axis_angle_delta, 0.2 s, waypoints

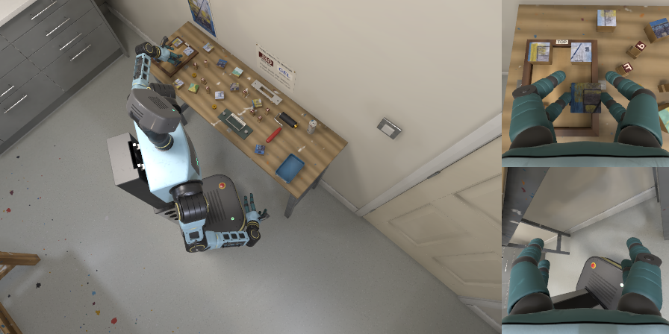R 299 -174 692, 33 77 -54, 36 -63 -69, 112, tips 19 -66 131, 19 66 131, -19 66 131, -19 -66 131. L 140 726 908, 56 30 -78, 47 -88 0, 54, tips 19 35 131, 19 -35 131, -19 -28 131, -19 31 132. Base. Camera 246 -514 2324, 6 32 -95, 95 -32 -5

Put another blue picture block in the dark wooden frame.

right position: 0.0 0.0 0.0; rotation: 0.50 0.85 0.16 0.3; thumb: 0.0 0.0 0.0; index: 0.0 0.0 0.0; middle: 0.0 0.0 0.0; ring: 0.0 0.0 0.0
left position: 0.1 -0.1 0.0; rotation: -0.02 -0.39 0.92 0.3; gripper: 5.4; thumb: 0.0 0.0 0.0; index: 0.0 0.0 0.0; middle: 0.0 1.4 -0.3; ring: 0.0 -1.4 -0.3
base: -1.7 3.0 0.1
